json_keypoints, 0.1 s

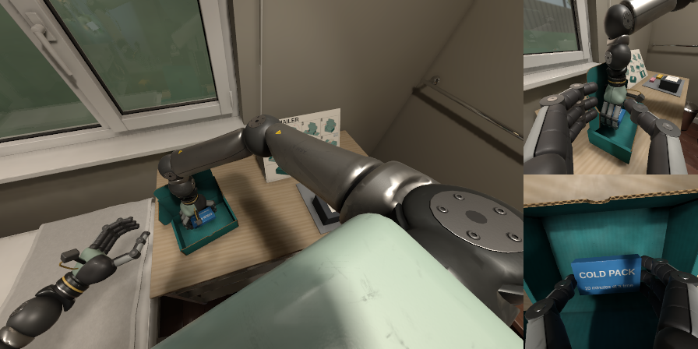R 534 17 64, 0 0 -100, -3 100 0, 90, tips 0 -58 145, 23 49 146, 0 49 146, -23 49 147. L 473 179 255, 46 -88 -8, -89 -46 -7, 38, tips 0 29 145, 23 -28 147, 0 -27 146, -23 -27 147. Base. Head -30 52. Camera 121 -33 778, 53 -31 -79, -50 -87 0
{"right": {"points": [534.1, 17.1, 184.0, 536.0, -38.1, 64.2, 532.6, 71.6, 63.9], "thumb": [0.0, -58.2, 144.7], "index": [23.0, 48.8, 146.3], "middle": [0.0, 49.2, 146.4], "ring": [-23.0, 49.2, 146.6]}, "left": {"points": [417.1, 285.3, 264.8, 446.7, 166.0, 253.2, 498.3, 192.7, 257.3], "thumb": [0.0, 29.0, 145.0], "index": [23.0, -27.6, 146.8], "middle": [0.0, -26.9, 146.3], "ring": [-23.0, -27.1, 146.8]}, "base": [0.0, 0.0, 0.000], "head": [-0.522, 0.908]}

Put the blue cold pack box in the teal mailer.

{"right": {"points": [533.5, 16.8, 153.1, 535.9, -31.5, 33.5, 533.0, 63.3, 32.7], "thumb": [0.0, -48.3, 145.9], "index": [23.0, 41.2, 146.4], "middle": [0.0, 44.6, 146.4], "ring": [-23.0, 43.4, 146.8]}, "left": {"points": [416.3, 284.3, 265.4, 446.0, 165.0, 253.7, 497.4, 191.5, 257.9], "thumb": [0.0, 29.2, 145.1], "index": [23.0, -27.8, 146.1], "middle": [0.0, -27.0, 146.2], "ring": [-23.0, -27.0, 146.7]}, "base": [0.0, -0.1, 0.000]}
